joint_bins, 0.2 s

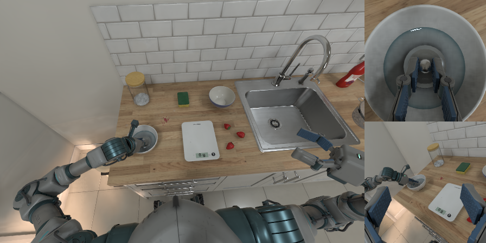R joints 4 53 83 142 -50 86 29, 213 -326 1284, 71 69 -13, 62 -71 -35, 96. L joints 52 51 -56 137 -131 83 44, 433 135 956, 50 -27 -82, -49 -87 -1, 19. Torso joints 359. Base. Camera 77 -11 1649, 54 -7 -84, -14 -99 0

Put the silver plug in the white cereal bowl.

128 128 128 128 128 128 128 255 125 128 126 127 124 125 127 1 128 128 128 128
